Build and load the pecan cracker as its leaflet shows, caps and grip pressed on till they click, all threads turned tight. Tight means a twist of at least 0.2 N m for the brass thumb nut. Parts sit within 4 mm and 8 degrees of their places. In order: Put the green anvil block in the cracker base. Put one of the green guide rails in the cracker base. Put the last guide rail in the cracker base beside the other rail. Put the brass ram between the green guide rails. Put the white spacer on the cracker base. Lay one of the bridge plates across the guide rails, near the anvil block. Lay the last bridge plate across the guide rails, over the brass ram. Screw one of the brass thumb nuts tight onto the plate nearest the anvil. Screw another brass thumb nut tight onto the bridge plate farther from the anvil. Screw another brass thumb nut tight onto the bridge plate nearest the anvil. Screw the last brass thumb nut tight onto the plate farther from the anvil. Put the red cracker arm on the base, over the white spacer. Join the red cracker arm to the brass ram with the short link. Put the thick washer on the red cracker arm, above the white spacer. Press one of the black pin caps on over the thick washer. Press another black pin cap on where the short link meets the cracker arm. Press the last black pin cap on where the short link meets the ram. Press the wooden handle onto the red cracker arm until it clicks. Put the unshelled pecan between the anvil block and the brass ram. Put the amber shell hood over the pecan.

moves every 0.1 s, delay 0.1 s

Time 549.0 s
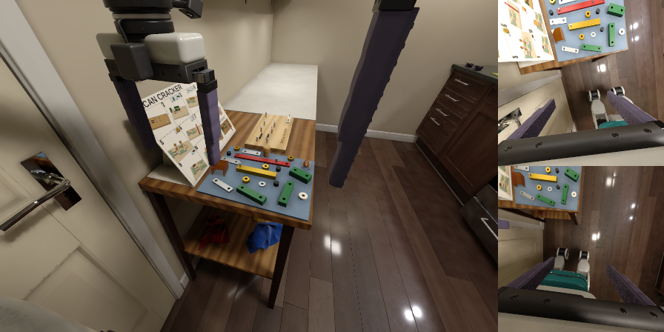C539 R536529275500600500593500464128e592476226 L470548319500600500593500464128e401493292 E521538

hold
B500500497
B501500491
B503500482
B504500473
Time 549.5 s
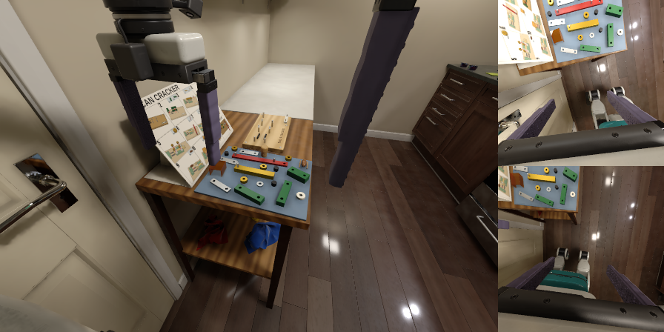C539 R537529274500600500593500463128e592476227 L471548319500600500593500463128e401493292 E521538

B505500464
L501500500 B506500455
B507500448
R501500500 B508499442
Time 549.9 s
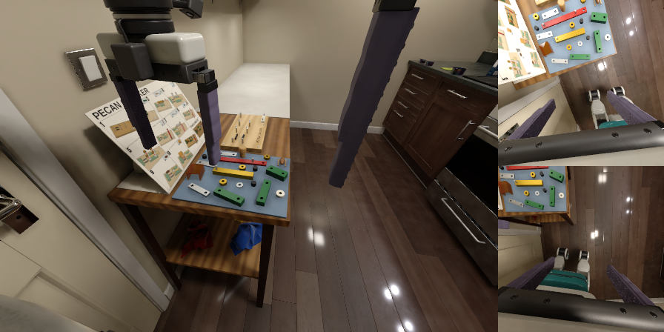C539 R543530277500600500593500463128e598477231 L477549322500600500593500463128e406494293 E521538

L501500500 B509499436
B509499431
B510500427
R500500499 B511500424
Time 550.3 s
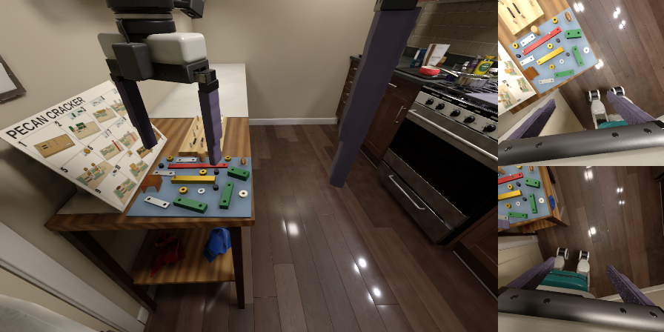C539 R537530277500600500592500461128e592477230 L472549323500600500592500462128e400494295 E521538

B511499422
B511499421
B510499421
R500500500 B510499423
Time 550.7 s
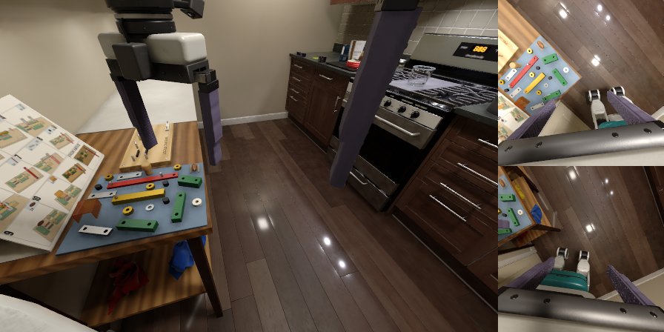C538 R537532280500600500592500462128e591480233 L472551326500600500593500462128e399496297 E521538

B510499425
B510499428
B510500432
B509500438
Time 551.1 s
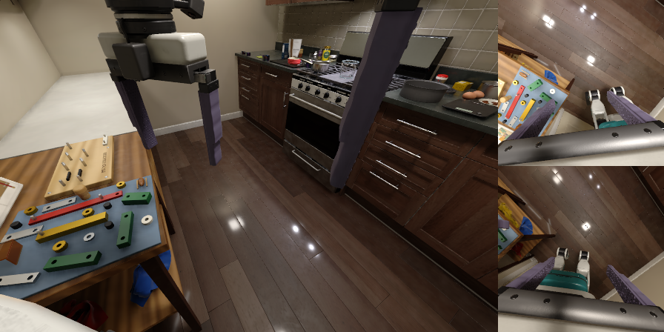C539 R537531273500600500592500462128e591479226 L471550319500600500593500462128e399495291 E521538

B507500444
B506499451
B506499458
B505500466
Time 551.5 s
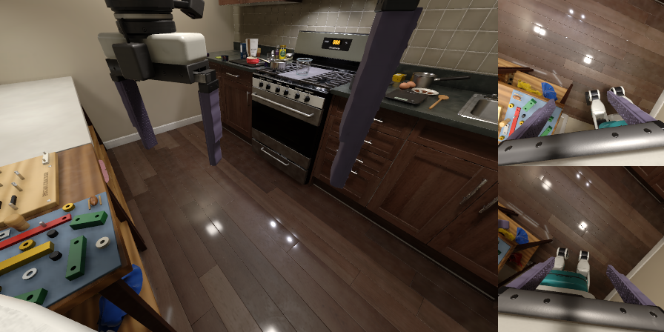C539 R537530274500600500593500463128e592478227 L470549319500600500593500463128e400494291 E521538

L499500500 B503500475
B502500484
R499500500 L499500499 B501500493
R499500501 B503500500
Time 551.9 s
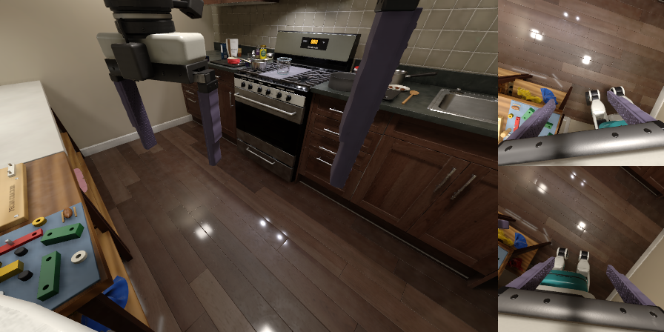C538 R537531277500600500593500464128e593478229 L470550321500600500593500464128e401495294 E521538

L499500501 B508500506
B515500512
B522501517
B529501522
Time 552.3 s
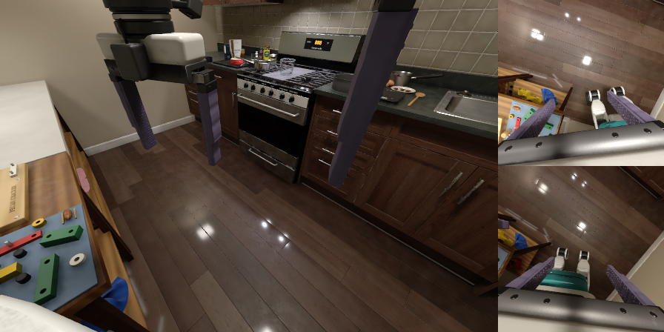C538 R537528277500600500593500464128e593476227 L471547321500600500593500464128e402493293 E521538

B535501527
B540501532
B546501536
L499500500 B551502539
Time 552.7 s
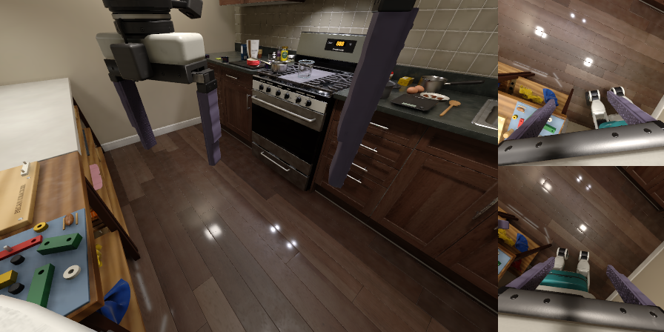C538 R536530278500600500594500465128e592478227 L469549321500600500594500466128e400494292 E521538

B555502543
B559502546
B562503549
B565504551
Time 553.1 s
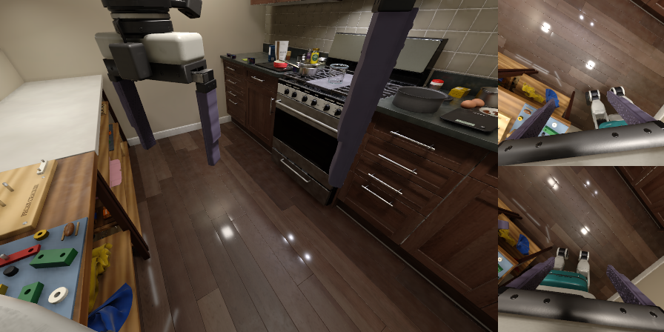C538 R537528279500600500594500466128e593476227 L469547322500600500594500466128e400493291 E521538

R499500501 B567503553
B569503554
B570504555
B570504555
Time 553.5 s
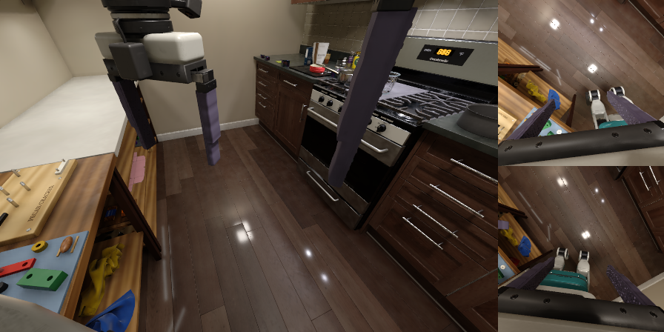C539 R535526280500600500594500467128e591473228 L466544322500600500594500467128e398490291 E521538

B570503555
B569503554
B567504553
B565503551
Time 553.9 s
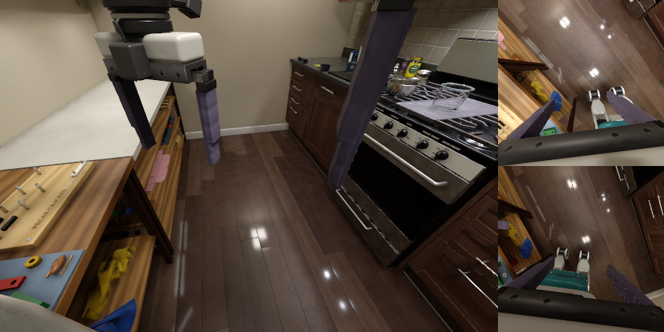C538 R532532279500600500594500467128e588480228 L463551321500600500594500467128e395497290 E521538

B562503549
B559503546
B555502543
B550501539
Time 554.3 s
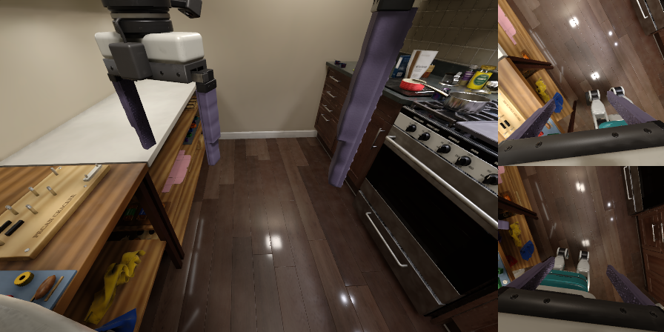C539 R535530280500600500594500466128e591478228 L468549322500600500594500466128e399495292 E521538

B544501535
L500500499 B539501531
B534501527
B528501522
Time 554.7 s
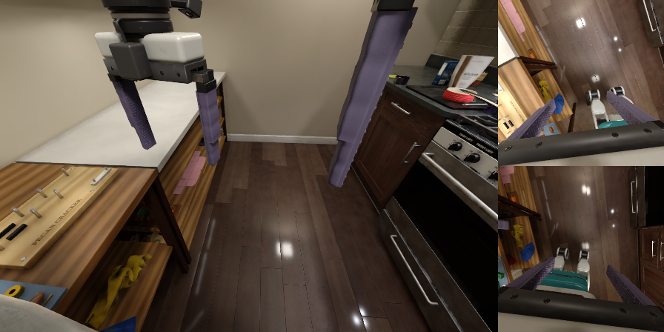C538 R535531276500600500594500465128e591479225 L468550319500600500594500465128e399496291 E521538

B521500516
L500499499 B514500511
L501499499 B508500506
B503500503
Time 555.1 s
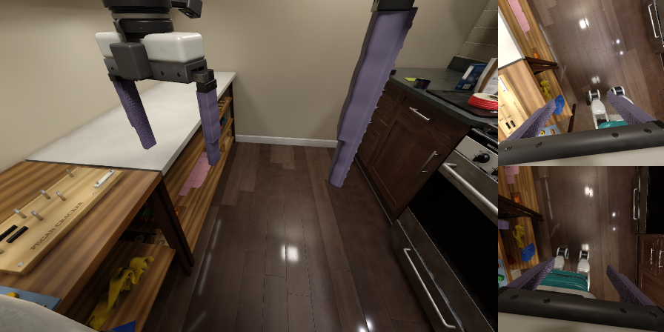C539 R536532280500600500594500465128e593479232 L469551323500600500594500465128e400496295 E521538

R500500499 B500500504
B500500509
B501500515
B502500520
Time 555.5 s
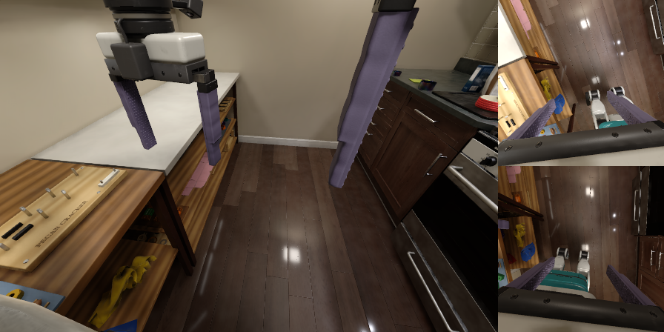C538 R535528276500600500594500465128e592476228 L468547319500600500594500465128e400492292 E521538

L499500500 B503500525
B503500529
B503500534
B503500539
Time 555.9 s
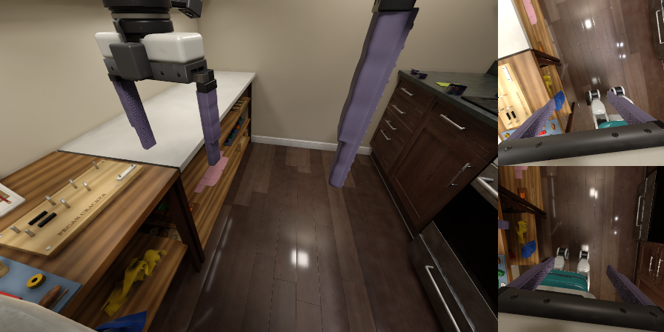C538 R537529277500600500594500466128e594476228 L469547319500600500594500466128e402493292 E521538

B504500544
B504500548
B504500551
R499500500 L499500500 B504501555
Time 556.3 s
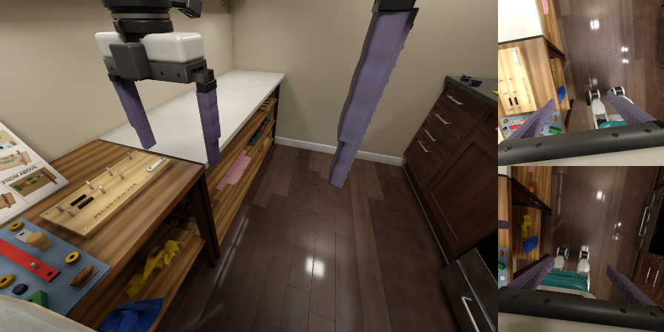C538 R533531276500600500594500466128e591479227 L465550319500600500594500467128e399496291 E521538

B505501560
B506500563
B506500566
B505500569
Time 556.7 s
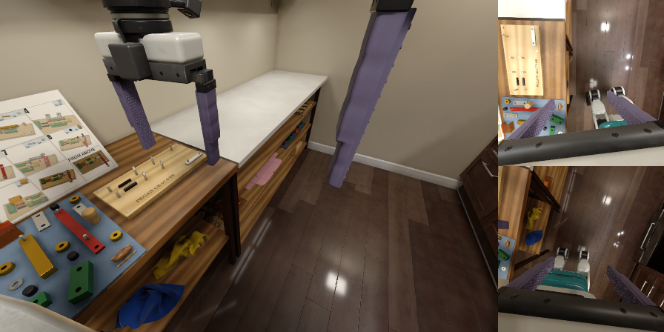C538 R539527274500600500594500467128e597475225 L471546317501600500594500467128e404492290 E521538

B505500572
B506501575
B507501577
R500500501 B507500579
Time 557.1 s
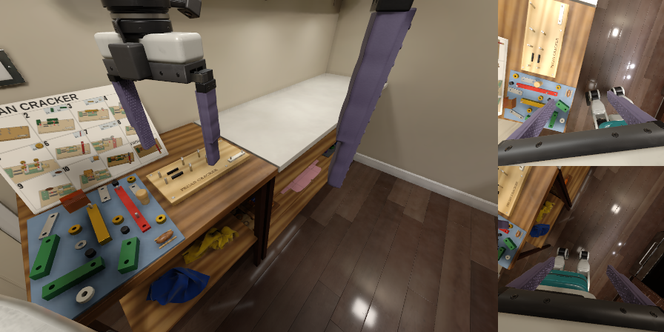C539 R535530276500600500594500466128e592477226 L467548318501600500594500467128e401494291 E521538

B507500580
B506501582
B506501583
B507500583
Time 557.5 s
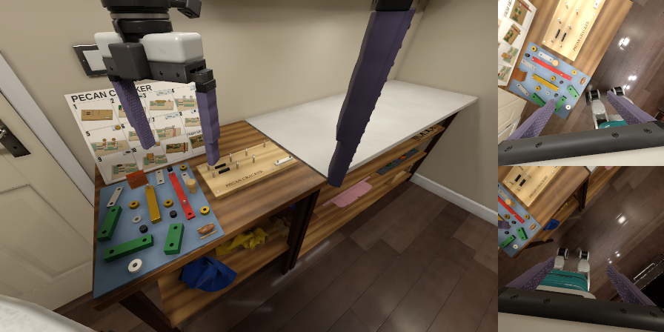C539 R535528278500600500595500467128e594475229 L467547320501600500595500468128e401493293 E521538

B507500583
B507501584
B507501584
B507500583
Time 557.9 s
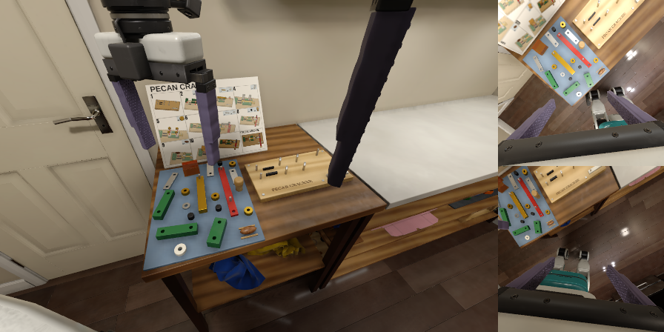C538 R530528275500600500594500467128e587475225 L462547317501600500594500467128e396493291 E521538

B507500582
B507501581
B506501579
B506500578
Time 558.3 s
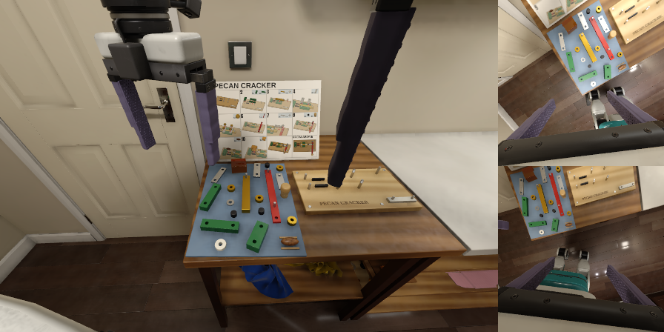C538 R533528279500600500595500467128e592476230 L465547320501600500595500468128e399493293 E521538

B506500576
B506500573
B506501570
B506501568
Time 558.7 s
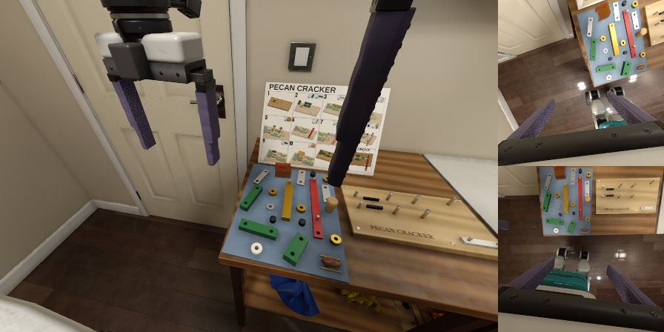C538 R532532273500600500594500467128e590479224 L463550315501600500595499468128e397496287 E521538

B505500565
B505500561
B505500557
B504500553
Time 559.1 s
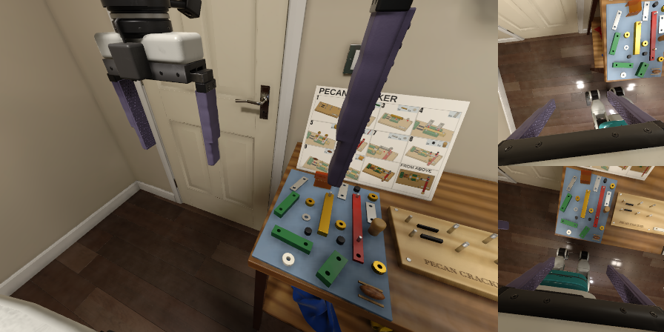C539 R533529275500600500594500466128e591477226 L466548317501600500594500466128e399494290 E521538

B504500549
B504500545
B503500541
B503501537
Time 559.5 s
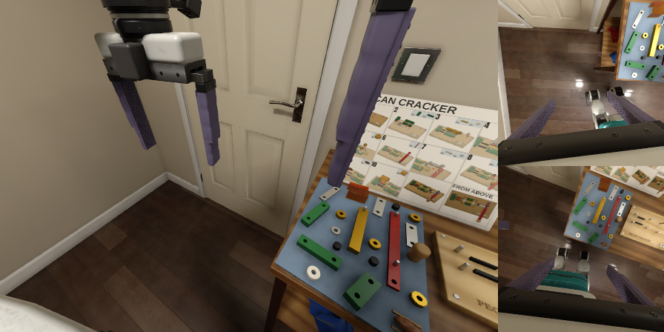C538 R533529274500600500594500465128e590476225 L465548317501600500594500466128e398494290 E521538

R500500499 B503501532
B502500526
R501500500 L501500500 B502499521
B501500517
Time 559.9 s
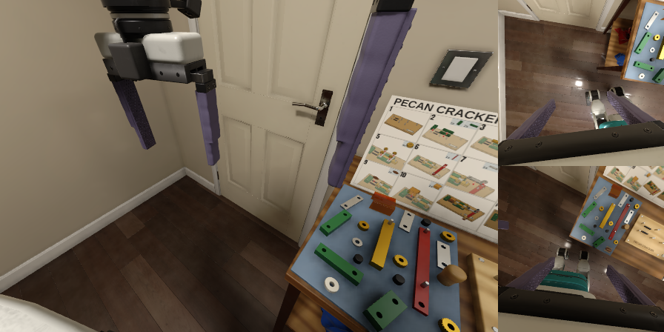C539 R536529278500600500593500465128e592476229 L468548322501600500594500465128e400493294 E521538

L501500500 B501500512
B501500507
L501500500
hold
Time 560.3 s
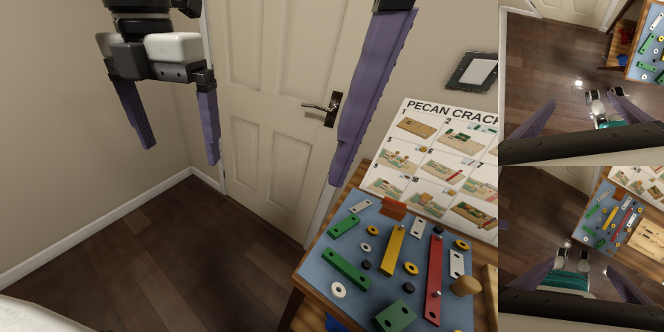C538 R536529278500600500593500464128e592476230 L469548322500600500593500464128e400493295 E521538

hold
hold
E495501
E475504
E445508
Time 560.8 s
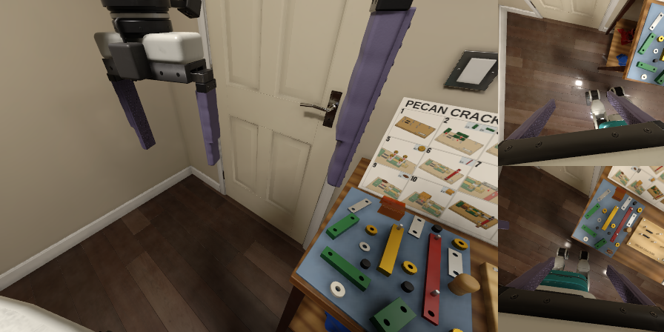C539 R536529278500600500593500464128e592476230 L469548322500600500594500465128e400493294 E520539

E412513
E386517
E373519
E376519
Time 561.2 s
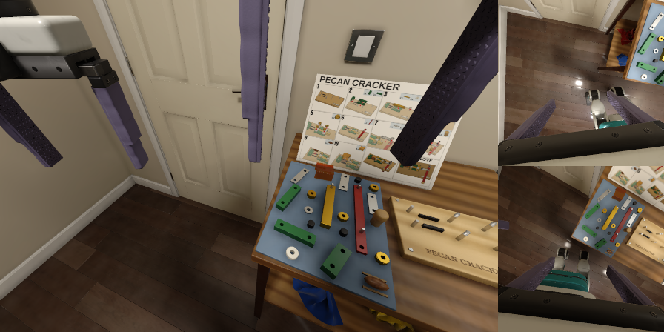C541 R521527287500600500600500496128e589474260 L443546307500600500600500497128e387491258 E498542

E394516
E425511
hold
hold
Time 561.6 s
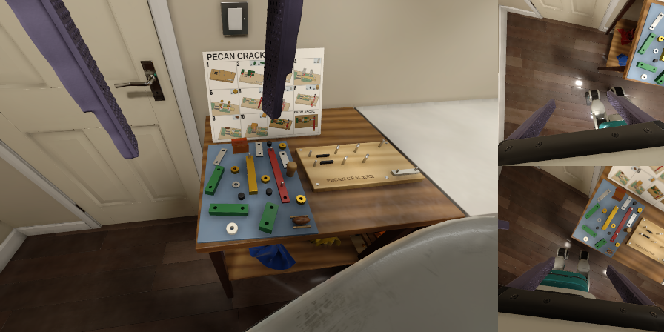C545 R491527285500600500590500543128e564475293 L413546267500600500590500543128e385492198 E473546

hold
hold
hold
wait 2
R502504502500502500500 L496503498500498500500
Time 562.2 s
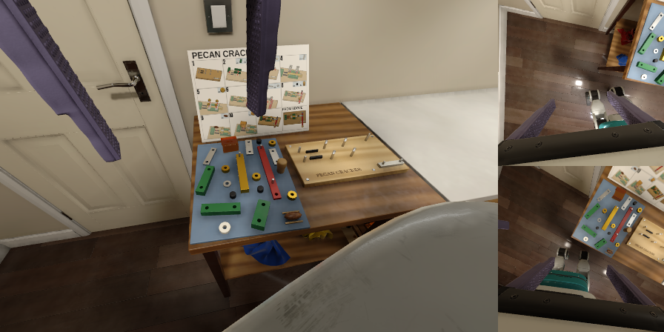C546 R487526290500600500587500549128e560474303 L411545267500600500587500549128e387490196 E471546

R504509504500505500460 L492507495500496500500
R508518508500509500460 L485514490500494500500
R511526513500512500460 L478520485500491500500e485525484
R514533516500514500500 L472525479500487500500
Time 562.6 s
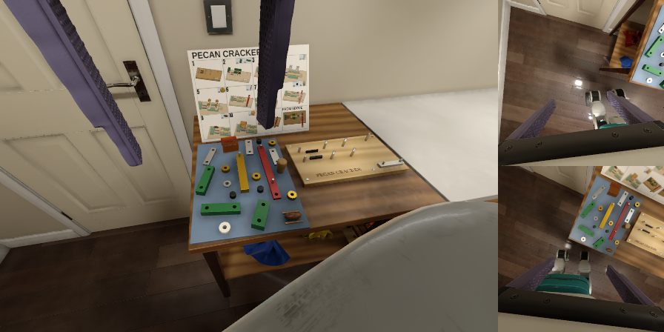C546 R490532293500600500592500540126e562475304 L405550263500600501583500556128e385494193 E471546

R516539518500516500460e520511508 L469529475500485500500
R518542518500516500460e520511507 L473527476500487500500
R518542518500516500466e518512508 L479522479499490500500e492531480
R517543518500516500500e515513508 L486515485499493501500
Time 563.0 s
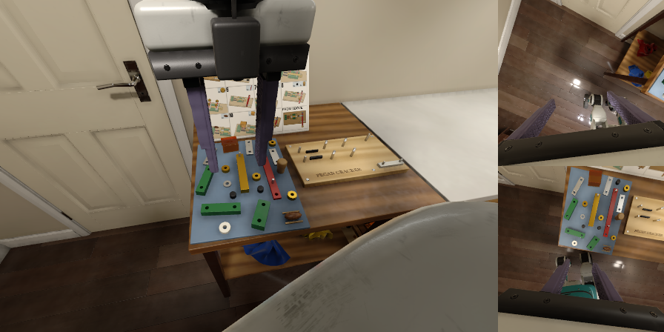C546 R497550301500600500599500516045e571480308 L393561253501600501570499571128e380508182 E471546

R515544517501516500500 L491510491500495501500
R515544515501516500500 L496504495
R514544514500516500500
R513545514500515500500e507521515
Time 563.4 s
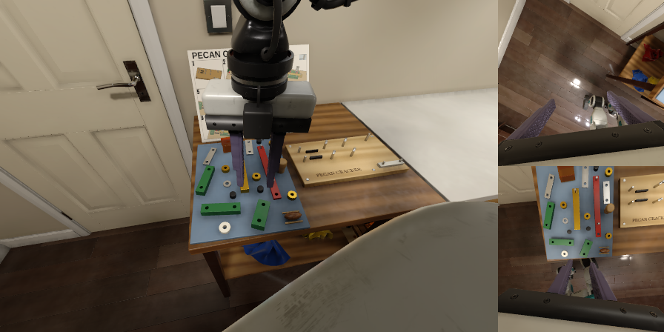C546 R504570308500600500600500491041e577486312 L390565249500600501566499576128e378516177 E471546

R511545512500512500500e506528519
R509543509500508500500e503529518
R506537506501505500500e501525515
R503527503501503500500e500521512
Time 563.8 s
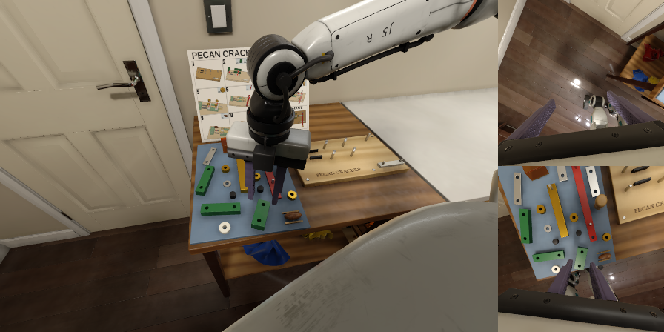C546 R508590312500600499597500475041e579497320 L390565249500600501566499575128e378516177 E471546

R501519501e499515508
R500512501
R500506500
R500503500
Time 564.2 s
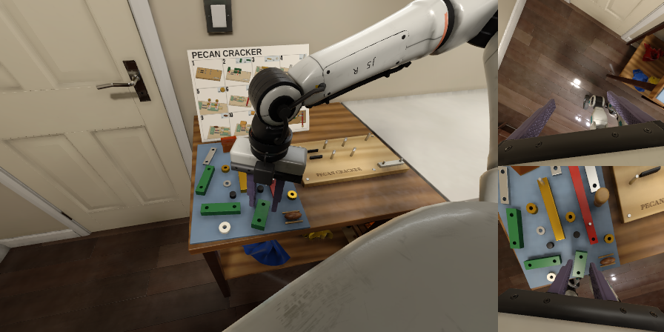C546 R509597313500600500596500473041e579504324 L390565249500600501566499575128e378516177 E471546

R500501500
hold
hold
R499503499
R498506498
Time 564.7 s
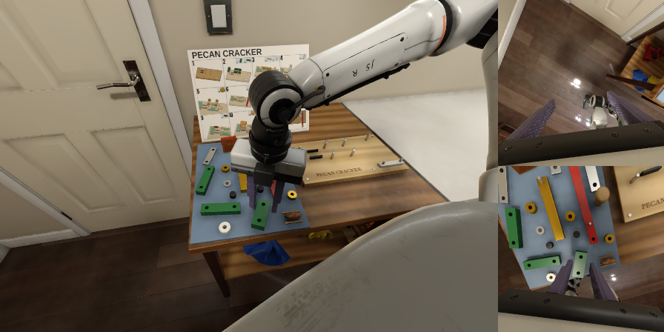C546 R509598313500600500596500473041e579504324 L390565250500600501566499575128e378516177 E471546

R498511497
R498515497500501500500
R499513498
R499508499e499507504
